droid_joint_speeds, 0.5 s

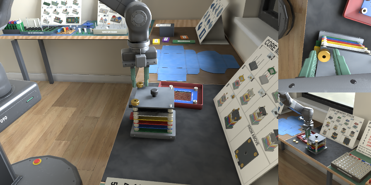R joints -21 48 79 0 54 88, 591 138 882, 0 0 -100, 92 40 0, 31. Torso joints 453. Base. Camera 789 -516 1241, -26 83 -50, 96 27 -4

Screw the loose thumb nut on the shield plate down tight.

[0.00, 0.00, 0.00, -0.01, 0.00, -2.22, 0.71, 0.000, 0.000, 0.000, 0.000]
